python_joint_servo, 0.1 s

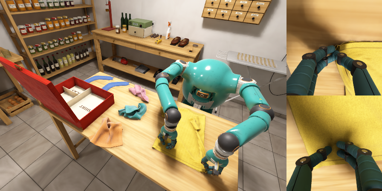R joints 127 36 -89 49 106 -86 -50, 666 -80 18, 0 2 -100, 1 100 2, 10, tips 0 -14 145, 12 13 147, -12 13 147. L joints 124 41 -86 46 -80 91 -58, 682 157 25, 0 3 -100, 0 -100 -3, 0, tips 0 3 145, 12 -6 148, -12 -4 146. Torso joints 332. Base. Camera 1116 -7 714, -68 -37 -63, -51 86 5
right.servo_j([2.209, 0.632, -1.560, 0.857, 1.842, -1.503, -0.872])
right.gripper.move(0.010)
right.move_thumb(0.000, -0.014, 0.145)
right.move_index(0.012, 0.013, 0.147)
right.move_middle(-0.012, 0.013, 0.147)
left.servo_j([2.169, 0.720, -1.498, 0.810, -1.394, 1.582, -1.014])
left.gripper.move(0.000)
left.move_thumb(0.000, 0.003, 0.145)
left.move_index(0.012, -0.006, 0.148)
left.move_middle(-0.012, -0.004, 0.146)
torso.move(0.332)
base.move(0.000, 0.000, 0.000)

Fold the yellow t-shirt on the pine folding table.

right.servo_j([2.202, 0.629, -1.561, 0.855, 1.841, -1.498, -0.874])
right.gripper.move(0.012)
right.move_thumb(0.000, -0.016, 0.146)
right.move_index(0.012, 0.014, 0.147)
left.servo_j([2.183, 0.726, -1.481, 0.802, -1.380, 1.591, -1.027])
left.move_thumb(0.000, -0.023, 0.128)
left.move_index(0.012, 0.017, 0.135)
left.move_middle(-0.012, 0.017, 0.134)
